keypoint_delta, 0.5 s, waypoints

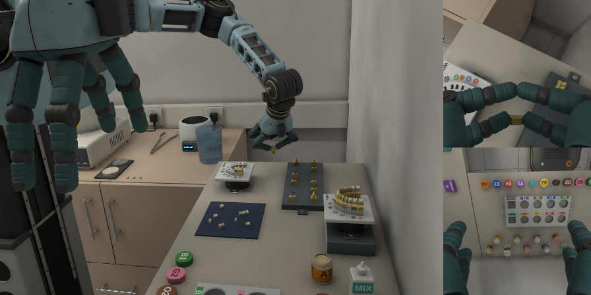R -127 114 333, 0 100 0, 23 0 97, 112, tips 19 -66 131, 19 66 131, -19 66 131, -19 -66 131. L 103 395 1015, -11 86 50, 97 -1 24, 0, tips 19 6 109, 19 -7 108, -19 -14 109, -19 14 109. Base. Camera 489, -3 36 93, 100 8 0

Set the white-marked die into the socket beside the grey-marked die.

R500500500500500500500500500t500500500i500500500m500500500r500500500 L441501485446499487448499464t500499500i500501500m500502499r500498499 B500500500
